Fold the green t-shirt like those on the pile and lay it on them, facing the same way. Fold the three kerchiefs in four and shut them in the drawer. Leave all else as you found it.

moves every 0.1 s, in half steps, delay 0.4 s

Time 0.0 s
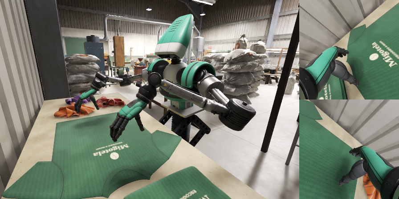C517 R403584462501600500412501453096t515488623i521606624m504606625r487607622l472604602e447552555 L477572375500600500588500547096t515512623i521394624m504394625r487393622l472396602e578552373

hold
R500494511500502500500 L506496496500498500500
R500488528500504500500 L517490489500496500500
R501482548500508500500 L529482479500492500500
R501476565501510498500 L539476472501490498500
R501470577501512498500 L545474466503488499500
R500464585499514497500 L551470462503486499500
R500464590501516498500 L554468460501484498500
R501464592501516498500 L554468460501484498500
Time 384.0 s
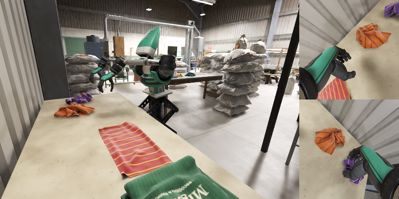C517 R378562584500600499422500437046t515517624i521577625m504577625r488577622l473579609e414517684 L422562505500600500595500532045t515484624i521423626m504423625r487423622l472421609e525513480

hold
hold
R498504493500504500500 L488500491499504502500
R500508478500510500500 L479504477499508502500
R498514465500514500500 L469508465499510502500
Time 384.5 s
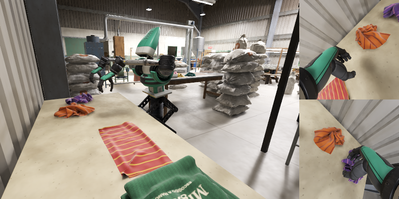C517 R378561584500600500422500437046t515517624i521577625m504577625r488577622l473579609e413517685 L422562505499600500595501532045t515484624i521423626m504423625r487423622l472421609e525513481

R496520460500518500500 L459510457500512504500
R495524457500522500500 L449512453500516506500
R495526456500522500500 L446516452498518506500
R496528454499522502500 L443518453498518506500e462504505
R495532456499524502500 L440520454498518506500
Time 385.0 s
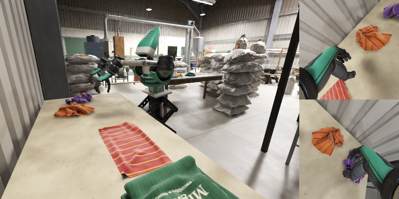C517 R378564578500600500416500445046t515517624i521577625m504577625r488577622l473579609e410516677 L415563499498600500597502525045t515484624i521423626m504423625r487423622l472421609e522514481

R494532459499524502500 L439520458497518507500
R493534463500524500500 L438522461499516508500
R493534463500522500500e493502440 L439524464499514508500
R492538465499520502500 L439528464499514508500
R493538467499518504500 L439530464499514508500
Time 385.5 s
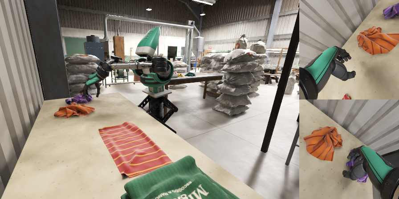C517 R376573566500600500406500465046t515517624i521577625m504577625r488577622l473579609e405516661 L399568486493600499599507508045t515484624i521423626m504423625r487423622l472421609e511517482

R492540469499518502500 L438532466499512508500
R494538472499518502500 L443532470500512506500
R494536476499516502500 L450530475500510506500
R494530483499512502500 L458524480500508506500
R495522490500510500500 L472520485500506504500
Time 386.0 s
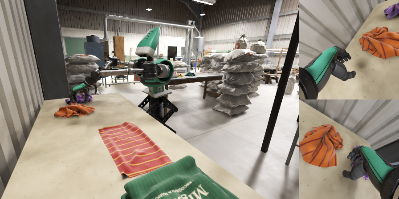C517 R374583557499600500401499484046t515517624i521577625m504577625r488577622l473579609e403519646 L381575477487599501599514495045t515484624i521423626m504423625r487423622l472421609e494527487

R500510496 L486510492
hold
L500498500
hold
hold
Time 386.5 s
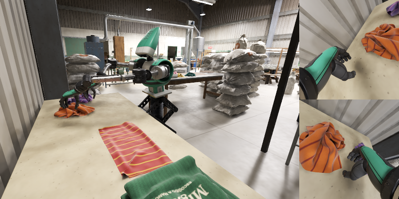C517 R372590553499600500400499495046t515517624i521577625m504577625r488577622l473579609e403522639 L372582472483599503598517488045t515484624i521423626m504423625r487423622l472421609e482534495

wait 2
R499506497499502502500t500505500i500496500m500496500r500495500l500496500
R496512494499506502500
R494520493500510500500t500501500i501500500m500501500e503506480
R493526491500510500500t500508499i500497500m500498500r500499500e504508478
R493530491500512500500t500501500i500498500e504514472
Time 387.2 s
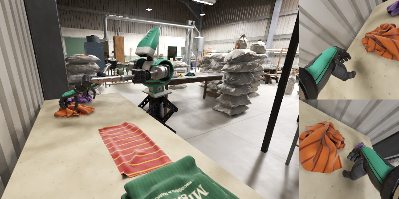C517 R373591553499600500400498495045t515517624i521577625m504577625r488577622l473579609e404523638 L371581471483598502598517488045t515484624i521423626m504423625r487423622l472421609e481535496

R494534493500514500500t500506499i500496500
R496534494499514502500t500497500i500500501
R497534497501512503500i500501500
R499532497499508502500t500497501i500501500
R500528500
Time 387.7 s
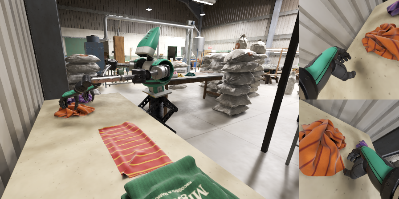C517 R371597551498600500400498503034t515524624i521572625m504573625r488573622l473575609e404525633 L372581472483598502598517488045t515484624i521423626m504423625r487423622l472421609e480535497

R500522500500500500500
R500516500
R502510501
hold
hold
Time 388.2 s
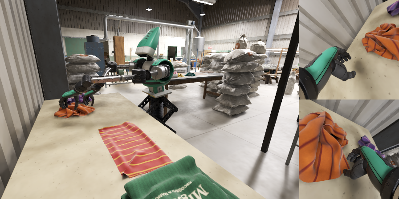C517 R370606550497600500401497512036t515521624i521572625m504572625r488573622l473575609e405531628 L371581471483598502598517488045t515484624i521423626m504423625r487423622l472421609e480535496

hold
R500502500
R500504500
R500506500
R500506500
R500508500
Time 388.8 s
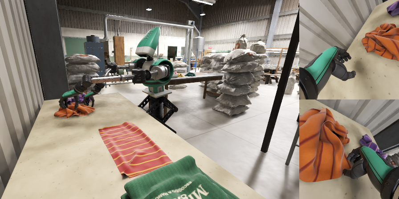C517 R370608550497600500401497512036t515521624i521572625m504572625r488573622l473575609e405532628 L372581472483598502598517488045t515484624i521423626m504423625r487423622l472421609e480535496

R500508500
R499510502
hold
hold
Rt500505500i500495500m500496500r500495500l500496500
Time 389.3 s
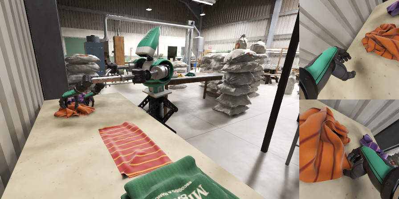C517 R370609549497600500401497512036t515522624i521572625m504572625r488573622l473575609e405533627 L372581472483598502598517488045t515484624i521423626m504423625r487423622l472421609e480535496

hold
Ri500495500m500495500r500495500l500496500
R499510502t500505500i500495500m500495500r500495500l500495500
Rt500505500i500495500m500495500r500495500
Ri500495500m500495500r500495500l500495500
Rt501506500i500495500m500495500r500495500l500495500
Rt501506500i500495500m500495500r500495500l500494500
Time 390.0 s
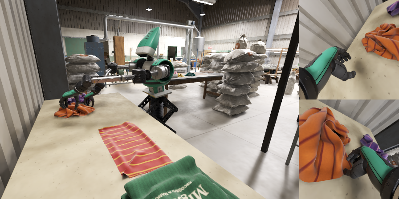C517 R370609549498600500401498512029t515524624i521567625m504567625r488567622l473571609e405533627 L372581472483598502598517488045t515484624i521423626m504423625r487423622l472421609e480535496

Rt501506500i500495500m500495500r500495500l500494500
Rt500506500i500495500m500495500r500495500l500494500
Rt500506500i500494500m500495500r500495500l500494500
Rt500506500i500494500m500495500r500494500l500494500
Rt500507499i500494499m500495500r500494500l500494500
